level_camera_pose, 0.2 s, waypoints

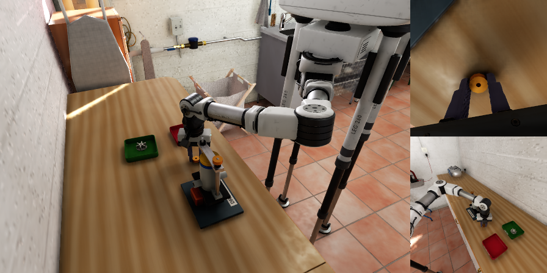R -47 619 701, 1 100 0, -100 1 8, 26. Base. Camera 1561, -1 60 80, 100 2 0
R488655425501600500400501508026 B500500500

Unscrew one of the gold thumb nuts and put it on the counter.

R488655425501600500400501508042
